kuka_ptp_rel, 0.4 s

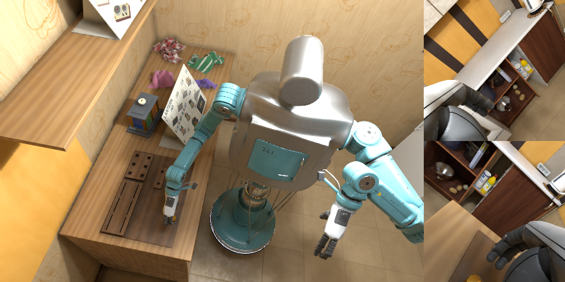R joints -15 17 11 107 24 -56 -8, 356 -350 72, 0 0 -100, 100 3 0, 48, tips 15 16 124, 24 79 125, 6 79 125. L joints 79 43 -50 137 66 -115 76, 376 171 473, 0 0 -100, -100 0 0, 96, tips 15 12 123, 21 -106 124, 4 -106 125. Torso joints 463. Base. Camera 722 -114 1271, -56 -14 -82, -33 94 7

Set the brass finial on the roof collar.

R: PTP_REL {A1 0.58, A2 -0.41, A3 -0.84, A4 -3.68, A5 -0.06, A6 3.14, A7 -1.05}
